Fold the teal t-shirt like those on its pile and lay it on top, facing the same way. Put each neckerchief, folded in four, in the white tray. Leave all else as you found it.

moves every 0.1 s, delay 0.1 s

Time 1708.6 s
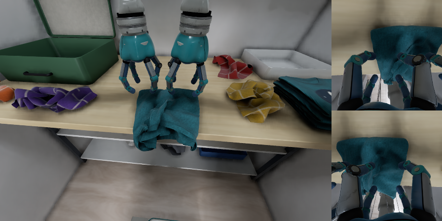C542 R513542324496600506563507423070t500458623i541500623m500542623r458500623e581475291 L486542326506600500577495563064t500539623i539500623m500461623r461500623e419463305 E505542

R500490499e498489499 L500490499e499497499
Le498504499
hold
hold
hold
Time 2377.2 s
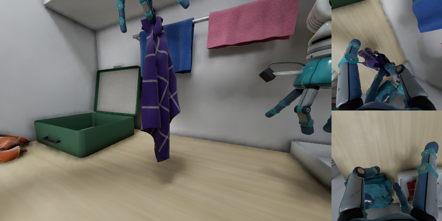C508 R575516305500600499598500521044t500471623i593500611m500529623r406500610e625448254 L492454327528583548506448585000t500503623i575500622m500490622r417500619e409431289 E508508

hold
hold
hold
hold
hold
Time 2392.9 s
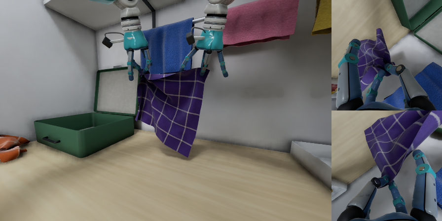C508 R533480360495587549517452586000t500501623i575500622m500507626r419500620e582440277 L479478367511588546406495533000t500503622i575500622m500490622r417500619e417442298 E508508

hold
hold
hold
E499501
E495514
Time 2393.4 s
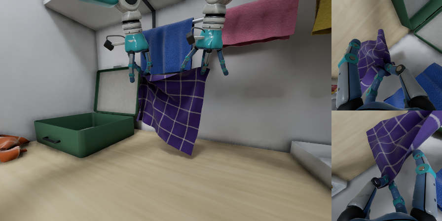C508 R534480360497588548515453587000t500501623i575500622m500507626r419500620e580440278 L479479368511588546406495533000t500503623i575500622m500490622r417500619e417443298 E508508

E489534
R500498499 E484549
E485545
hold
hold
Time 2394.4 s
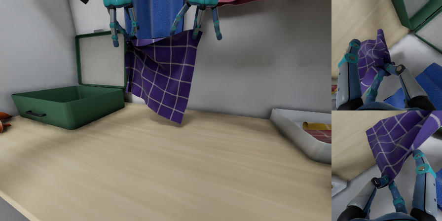C520 R525475362494588548509453588000t500501623i575500622m500507626r419500620e576435283 L469474367508588547404495527000t500503623i575500622m500490622r417500619e412438292 E504520

hold
hold
hold
hold
hold
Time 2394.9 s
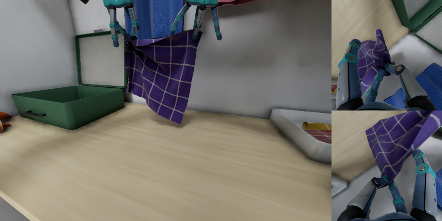C520 R525475362494588548509453588000t500501623i575500622m500507626r419500620e576435283 L469474367508588547404495527000t500503623i575500622m500490622r417500619e412438292 E504520

hold
hold
hold
hold
hold
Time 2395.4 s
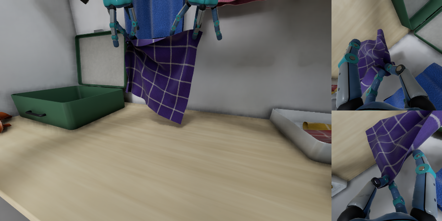C520 R525475362494588548509453588000t500501623i575500622m500507626r419500620e576435283 L469474367508588547404495527000t500503623i575500622m500490622r417500619e412438292 E504520

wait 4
R497499501 L497503501500500501500
R493499503 L495509503
R489500505 L493516505
R488500506 L491520505500501500500
R488501505 L492522504
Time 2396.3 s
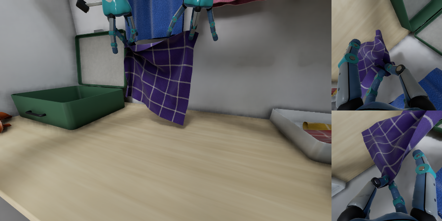C520 R521475364494588548509453588000t500501623i575500622m500507626r419500620e573436284 L467479368507588546404494527000t500503623i575500622m500490622r417500619e412440293 E504520

R489502504 L494522504500501501500
R492503503 L496521503
R495504502 L497519501501501501500
R497504500 L498517500500501500500
R498504497499500500500 L499515498499501500500
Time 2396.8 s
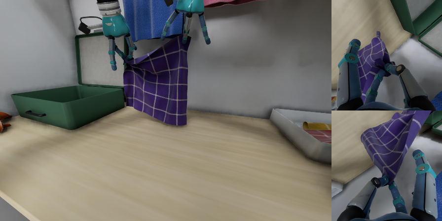C520 R517478367494588548509453588000t500501623i575500622m500507626r418500620e566439285 L464492370507588546405492529000t500503622i575500622m500490622r417500619e408446294 E504520

R501506490497500500500 L502512493498501501500
R504508482496500499500 L505510487496501501500
R506508476496500498500 L507509483495501501500
R505509474496500498500 L506509482495501501500
R504511475495500499500 L505510483496501501500
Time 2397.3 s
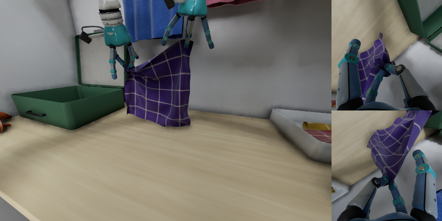C520 R518483359496590542508458590000t500501623i575500622m500507626r418500620e571438285 L466499365507591540405493531000t500503622i575500622m500490622r417500619e408448295 E504520

R503512478495500499500e512495496 L504511484496501501500
R503512480496500499500 L503512485496501501500
R502512480496500500500 L503512486496501501500
R502514480496500500500t500527476 L503513486496500501500
R503515481496500499500 L504513486496500501500
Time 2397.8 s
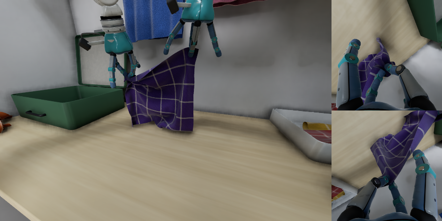C520 R520490347497594535508465593000t500501623i575500622m500507627r418500619e578436283 L468506357506594533406494533000t500503622i575500622m500490622r417500619e407450295 E504520

R502515482496500499500 L503513486496501501500
R502515482496500499500 L502514486497501501500
R502517482496500499500 L502515486497501501500e500503501
R502518483496500499500 L502515487496501500500e500503501
R501517485496500499500 L502514488496501500500
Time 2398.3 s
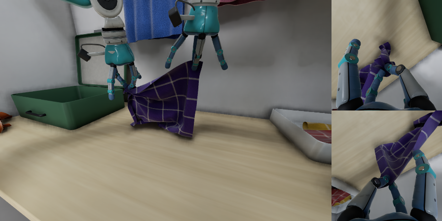C520 R521500337499596528508472596000t500501623i575500622m500507627r418500619e582438283 L469515349504596527406494535000t500503622i575500622m500490622r417500619e407452296 E504520

R501514487497500499500m500457457 L501513490497500501500
R500511489498500500500 L501509492498500501500
R500508492498500500500 L500506493
R500504496 L500503496
hold
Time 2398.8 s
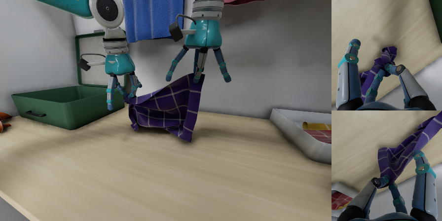C520 R521507332500597524507477597000t500501623i575500622m500508627r418500619e583440284 L470521345503597523407495535000t500503622i575500622m500490622r417500619e407454297 E504520

hold
hold
hold
R500495501501500500500 L499495501
R500491504502500500500 L499491502501500500500
R499486508503500501500 L498487504502500499500
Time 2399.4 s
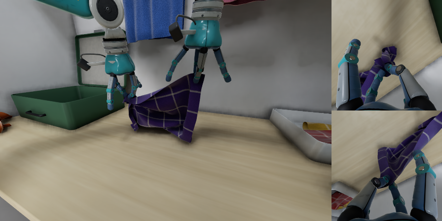C520 R521507332500597524507476597000t500501623i575500622m500508627r417500619e583440284 L469521346503597523407495535000t500503622i575500622m500490622r417500619e407454296 E504520

R498483510503500501500 L498484506503500499500
R498481513503500501500 L497481508504499499500
R498480514504500501500 L497480509504499499500
R499480514504500501500 L497480510504499499500
R498480514504500501500 L497481510504499499500
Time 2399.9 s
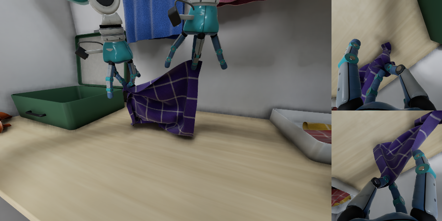C520 R520498340498595530508470595000t500501623i575500622m500508627r417500619e582438283 L468512350505596529406495534000t500503622i575500622m500490622r417500619e405451295 E504520

R498480515505500501500 L497481511504499499500
R498481516505499501500 L497481511504499500500
R498481516504499501500 L497481511505499500500
R498481516504500501500 L498482511505499499500
R497481516505500501500 L497482511504500499500
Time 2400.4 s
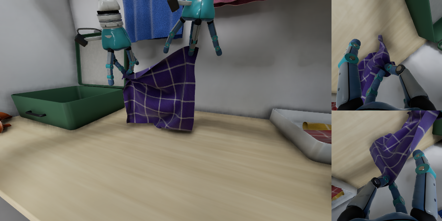C520 R520488349496593537508463593000t500501623i575500622m500508626r417500619e579437283 L467502357505593536405493532000t500503622i575500622m500490622r417500619e405448294 E504520

R497481516505500501500 L497482512504500499500
R498482517505500501500 L497483512504499499500
R497483517505500501500 L497484513504499499500
R497483517505500501500 L497484513504500499500
R497483517504500501500 L497484513504500499500
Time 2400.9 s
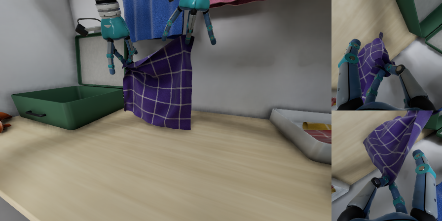C520 R518478359494589545509456589000t500501623i575500622m500508626r417500619e573436284 L465494365507590543405493530000t500503622i575500622m500490622r417500619e406446294 E504520

R497484516504500501500 L497486513503499500500
R497486515504500500500 L498488512503499500500
R498489512503500500500 L498490509503500499500
R498492507502500501500 L498492506
R499495503 L499495502501500500500
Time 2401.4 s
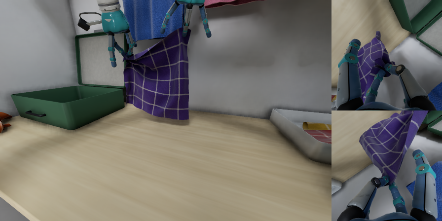C520 R517472367493586550509451587000t500501623i575500622m500508626r417500619e565438285 L464488371508588548405493530000t500502622i575500622m500490622r417500619e409445294 E504520

R501497501501500500500
hold
hold
hold
hold
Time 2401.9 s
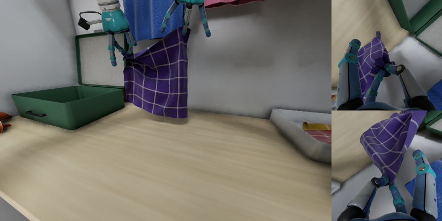C520 R517471368493586551509450586000t500501623i575500622m500508626r417500619e564438285 L464487372508587548405492530000t500502622i575500622m500490622r417500619e409445294 E504520

hold
hold
hold
hold
R500498499
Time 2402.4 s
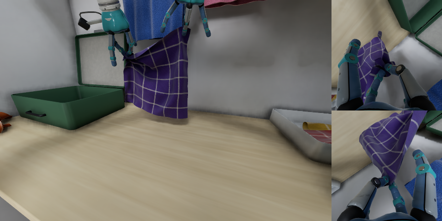C520 R517471368493586551509450586000t500501623i575500622m500508626r417500619e564438285 L464487372508587548405492530000t500502622i575500622m500490622r417500619e409445294 E504520

hold
hold
hold
hold
hold
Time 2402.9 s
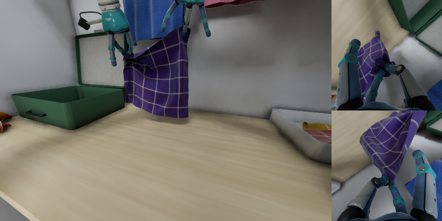C520 R517471368493586551509450586000t500501623i575500622m500508626r417500619e564438285 L464487372508587548405492530000t500502622i575500622m500490622r417500619e409445294 E504520

hold
hold
hold
hold
hold
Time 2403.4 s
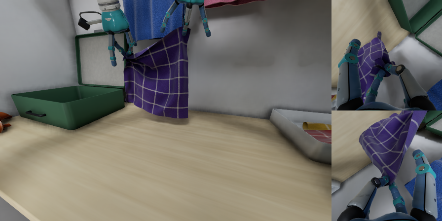C520 R517471368493586551509450586000t500501623i575500622m500508626r417500619e564438285 L464487372508587548405492530000t500502622i575500622m500490622r417500619e409445294 E504520

hold
hold
hold
hold
hold
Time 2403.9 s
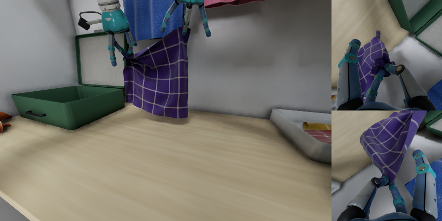C520 R517471368493586551509450586000t500501623i575500622m500508626r417500619e564438285 L464487372508587548405492530000t500502622i575500622m500490622r417500619e409445294 E504520

hold
hold
hold
hold
hold
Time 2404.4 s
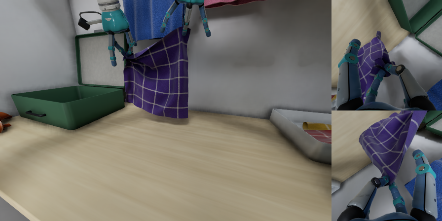C520 R517471368493586551509450586000t500501623i575500622m500508626r417500619e564438285 L464487372508587548405492530000t500502622i575500622m500490622r417500619e409445294 E504520

hold
hold
hold
hold
hold
hold
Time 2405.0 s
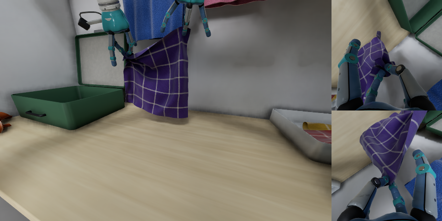C520 R517471368493586551509450586000t500501623i575500622m500508626r417500619e564438285 L464487372508587548405492530000t500502622i575500622m500490622r417500619e409445294 E504520

hold
hold
R500500498 L500503499
R500502498 L502509498499500500500
R500504499499500500500 L503515497
R500506498 L504519497499500500500
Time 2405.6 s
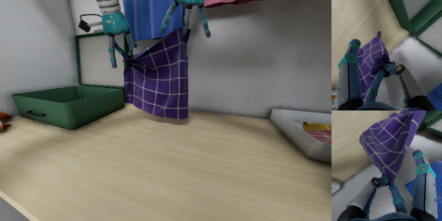C520 R517472368493586551509450586000t500501623i575500622m500508626r417500619e565438285 L464489372508588548405492530000t500502622i575500622m500490622r417500619e409446295 E504520

R500507496499500500500 L505521496499500500500
R501508495498500500500 L506520495499500501500
R501508494498500499500 L506516494498500501500
R501507492498500499500 L505513494498500500500
R501506487497500499500 L504509490497500500500
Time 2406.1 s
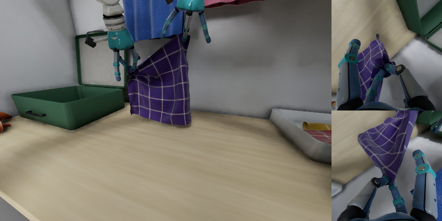C520 R517477366493588548509453588000t500501623i575500622m500508626r417500619e566439285 L467500370507589545405492530000t500502622i575500622m500490622r417500619e410450296 E504520

R502506481496500499500 L503507486496501501500e500497499
R502506476496500499500e513491496 L503505483495501501500
R502506474495500499500 L502504482495501501500
R502506475495500498500 L502505484495501501500
R503507477495500499500 L503506486496501501500
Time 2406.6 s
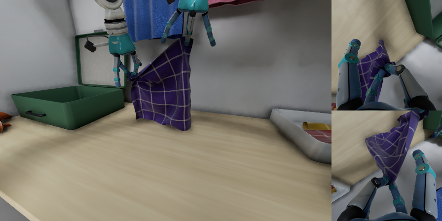C520 R518481356495591541508459591000t500501623i575500622m500508627r417500619e573436284 L469505362506592538405493532000t500502622i575500622m500490622r417500619e409450296 E504520

R504507478494501499500 L505506487496501501500
R503507478494501499500 L504505488495501501500
R502508479495500499500 L503506488495501501500
R502510480495500499500 L503507488496501501500
R503511480495500499500 L504508488497501501500
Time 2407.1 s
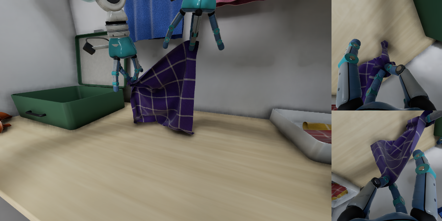C520 R519486344498595532508468594000t500502622i575500622m500508627r417500619e579435282 L470509356505595530406494534000t500502622i575500622m500490622r417500619e410451297 E504520

R503512481496500499500 L503509488497501501500
R502513482496500499500 L502510488497501501500
R501514482496500500500 L502511488497501501500
R502514482496500500500 L502512488497501501500
R502515483497500499500 L503513488497501501500
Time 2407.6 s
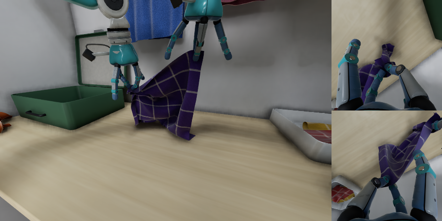C520 R521494334499597525508475597000t500502622i575500622m500508627r417500619e583436282 L472515349504597524407495536000t500502622i575500622m500490622r417500619e410452297 E504520

R501515485497500499500 L502512489497501500500
R501514487497500499500e503502500 L501511490
R501511490497500500500e501501500 L500508493499500500500
R500507493 L500505495499500501500
R500503496t500526477 L501502496
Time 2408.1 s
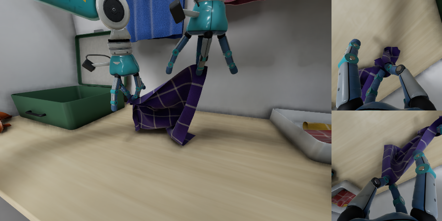C520 R521502327500598519507481598000t500502622i575500622m500508627r417500619e585437282 L473522344503598520407496537000t500502622i575500622m500490622r417500619e409455298 E504520

L501500498
hold
hold
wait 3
R500501496 L500501497499500500500
R501505493499500499500 L500504495
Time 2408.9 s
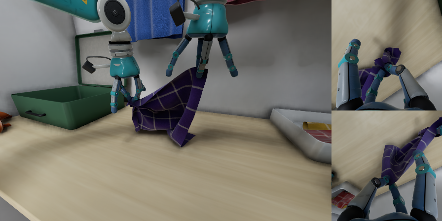C520 R521503326500598519507481598000t500502622i575500622m500508627r417500619e585437282 L473523343503598519407495537000t500502622i575500622m500490622r417500619e410455298 E504520

R501509490498500499500 L501508493499501500500
R501512487498500500500 L502510492498501500500
R501514486498500500500 L502512490498501501500
R502515485497500500500 L502513489498501501500
R501516484497500500500 L502513489497501501500
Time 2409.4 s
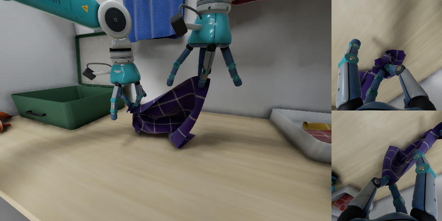C520 R522509321500599516507484598000t500502622i575500622m500508627r417500619e586439283 L474528340502599516408496539000t500502622i575500622m500490622r417500619e410458298 E504520

R501516484497500500500 L502513489
R502516484497500500500 L502512489497500500500
R502517484 L501511489497501500500
R502517485498500500500 L502511489497501501500
R501516485497500500500 L502511489498501501500
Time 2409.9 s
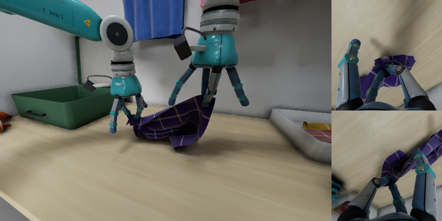C520 R523519312501599511507489599000t500502622i575500622m500508627r417500619e588442284 L475536334502599511408497540000t500502622i575500622m500490622r417500619e410461299 E504520

R501517485497500500500 L502511490498501501500
R501518485497500500500 L502511490497501500500
R502517486498500500500e500505502 L502511490
R502517486498500500500 L502511490498501500500
R501517486498500500500 L501510490
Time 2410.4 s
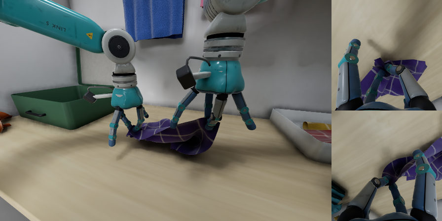C520 R524529304501600506508494600000t500502622i575500622m500508627r417500619e588446285 L476543329501600506409498541000t500502622i575500622m500490622r417500619e412465300 E504520

R501519486498500500500 L501510490498501501500
R501518486498500500500 L502510490498501500500
R502518487498500500500 L502509491498501500500
R502518486498500501500 L502508490498501500500
R501517486498500501500 L502506489498501500500
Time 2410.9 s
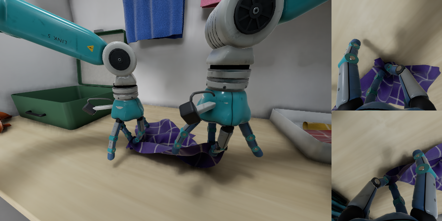C520 R525540297501600502507498600000t500502622i575500622m500508627r417500619e588452287 L477549324500600502410499543000t500502622i575500622m500490622r417500619e413469300 E504520

R501517486 L501505488
R501517485499500500500 L501504488
R502515485 L501503488499500500500
R502512487 L502502489e501497500
R501509489 L501501491e501496500
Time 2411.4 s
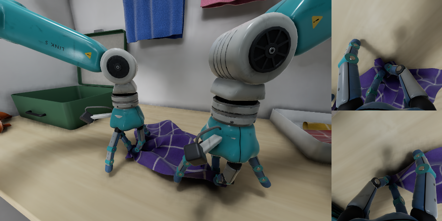C520 R525550290500600500508500600000t500502622i575500622m500508627r417500619e587458289 L477553317500600500410500544000t500502622i575500622m500490622r417500619e413470301 E504520

R500506492 L501499493e500500500
R500503495 L500500495e499502500
L500499498
hold
hold
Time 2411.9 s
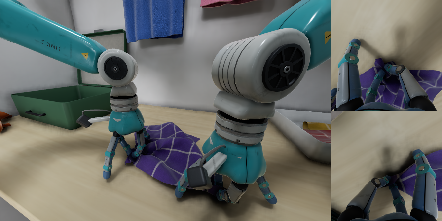C520 R525553286500600500508500600000t500502622i575500622m500508627r417500619e587460289 L478553315500600500410500544000t500502622i575500622m500490622r417500619e413470301 E504520

hold
E500507
E500526
E500547
E500557
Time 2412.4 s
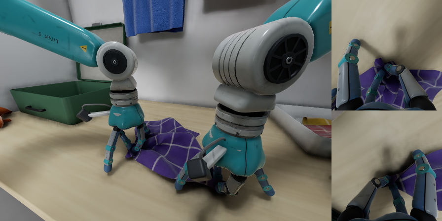C523 R525552286500600500508500600000t500502622i575500622m500508627r417500619e587459290 L478552315500600500410500544000t500502622i575500622m500490622r417500619e413468301 E504523

E500545
hold
R500499499
hold
hold
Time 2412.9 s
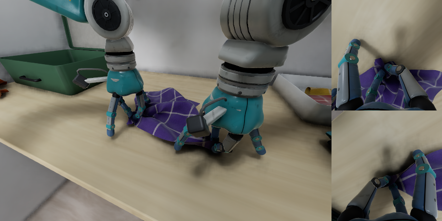C534 R526547288500600500508500600000t500502622i575500622m500508627r417500619e587454291 L478547316500600500410500544000t500502622i575500622m500490622r417500619e413464302 E504534

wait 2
L499500499
L497500499t500480483i504500498m500531475r496500497
L496501499t500496494i512500494m500514491r494500496
L497501499t500506500i515500491m500501499r489500492
L497500498t500517501i513500492m500489501
L497499498t500511502m500493502r494500495
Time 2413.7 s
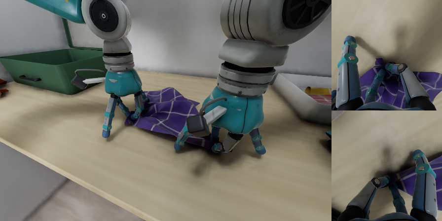C534 R526547287500600500508500600000t500502622i575500622m500508627r417500619e587454291 L477548316500600500410500544001t500506622i587500616m500491621r413500616e412464302 E504534

L497499499t500515501i505500496m500486502r497500497
L497499499t500504500m500495501r496500497
L497498499t500510500i503500497m500489500
L497498499t500502500i503500497m500496500
L497498499t500509500i503500497m500489500
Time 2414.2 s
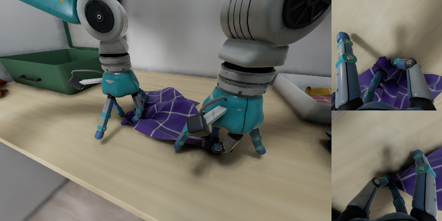C534 R526547287500600500508500600000t500502622i575500622m500508627r417500619e587454291 L475548316500600500410500544030t500522623i592500612m500479623r405500609e410464302 E504534

L497499499t500507500i506500494m500492500
L497499499
L498499498
Li503500497
Li503500497
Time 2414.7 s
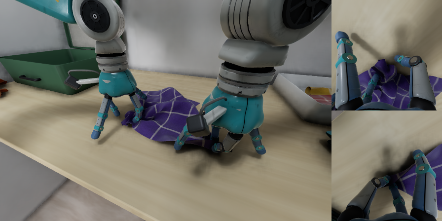C534 R526547287500600500508500600000t500502622i575500622m500508627r417500619e587454291 L474548315500600500410500544049t500532623i593500611m500469623r404500609e409464301 E504534

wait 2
L499493499501501500500
L499487499
L499481499500502500500
L499478499500503500500t500499500m500501500
L499478498500505500500t500495498i503500498m500507498r501500501
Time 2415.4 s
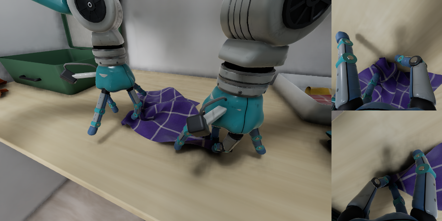C534 R526547287500600500508500600000t500502622i575500622m500508627r417500619e587454291 L473544315500600500411500546050t500532623i593500612m500468623r404500609e408461301 E504534

L499480498500507500500t500499500i504500497m500501500r500500499
L497483498500511501500t500495499i502500498m500507498r501500501
L497485497500514501500t500501501i502500498m500498501r499500499
L497486497500515500500
L496487498500515500500i503500497m500497501
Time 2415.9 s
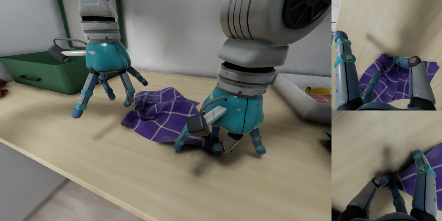C534 R526547287500600500508500600000t500502622i575500622m500508627r417500619e587454291 L472534314500600500420499561041t500528623i594500611m500473622r404500609e406456299 E504534

L495489497500515500500
L495491497500514500500
L495493497500513500500i503500497
L495495497500512500500
L496497497500510500500
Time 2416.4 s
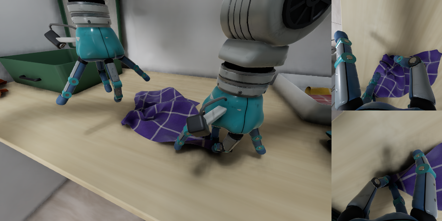C534 R526547287500600500508500600000t500502622i575500622m500508627r417500619e587454291 L470529313500600500440500580046t500530623i594500610m500471623r404500608e402453298 E504534

L497498498500507500500
hold
hold
hold
L501499500501503500500
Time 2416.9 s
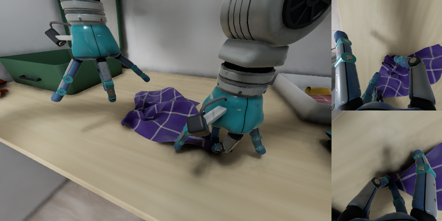C534 R526547287500600500508500600000t500502622i575500622m500508627r417500619e587454291 L468529313500600500449500586046t500530623i594500610m500471623r404500608e401453297 E504534

L502499501502506501500e503497501
L503500503502509501500
L504501504503511501500
L504504505504513501500
L505505505505515501500
